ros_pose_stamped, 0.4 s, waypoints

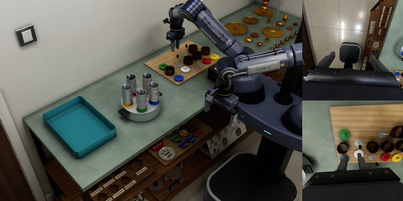R 33 -684 962, 0 0 -100, -100 -6 0, 30. L 445 -33 1129, 0 0 -100, 0 -100 0, 110. Base. Camera 1230 483 2011, -49 -57 -66, -75 66 -2
right_pose: {position: {x: 0.0327, y: -0.6837, z: 0.9618}, orientation: {x: -0.727, y: 0.686, z: 0.002, w: 0.001}}
right_gripper: {position: 0.0302}
left_pose: {position: {x: 0.4446, y: -0.0327, z: 1.1291}, orientation: {x: -1.000, y: 0.000, z: 0.001, w: 0.001}}
left_gripper: {position: 0.1100}
base: {forward: 0.0000, left: 0.0000, turn_left: 0.000}

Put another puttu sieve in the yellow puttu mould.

right_pose: {position: {x: -0.1118, y: -0.7344, z: 0.9314}, orientation: {x: -0.728, y: 0.686, z: 0.001, w: -0.002}}
right_gripper: {position: 0.0332}
left_pose: {position: {x: 0.4444, y: -0.0329, z: 1.1292}, orientation: {x: -1.000, y: 0.000, z: 0.000, w: 0.001}}
base: {forward: -0.0002, left: -0.0002, turn_left: 0.000}
